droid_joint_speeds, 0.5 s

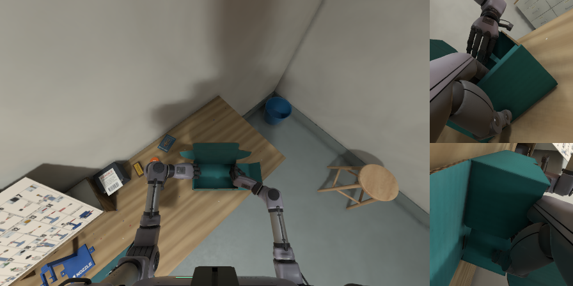R joints -23 3 107 79 -51 -159, 381 -108 55, 90 22 -37, -20 98 8, 0, tips 15 41 123, 21 53 125, 5 52 126, -11 47 121, -28 49 109. L joints -6 3 100 60 -88 -94, 349 109 29, 13 -34 -93, 6 94 -33, 9, tips 15 -38 122, 22 -61 124, 5 -62 124, -12 -63 120, -32 -64 109. Torso joints 684. Base. Head 0 69. Camera 216 0 851, 36 0 -93, 0 -100 0

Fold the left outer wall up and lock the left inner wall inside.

[0.00, 0.00, 0.00, 0.00, 0.00, 0.00, 1.00, 0.000, 0.000, 0.000, 0.000, 0.000, 0.000, 0.000, 0.000, 0.000, 0.000, 0.000, 0.000, 0.000, 0.000, 0.000, -0.01, -0.02, 0.02, -0.05, 0.00, 0.01, 1.00, 0.002, -0.002, 0.000, 0.000, 0.000, 0.000, 0.000, 0.000, 0.000, 0.000, 0.000, 0.000, 0.000, 0.000, 0.000, 0.000, 0.000, 0.000, 0.000, 0.00, 0.00]
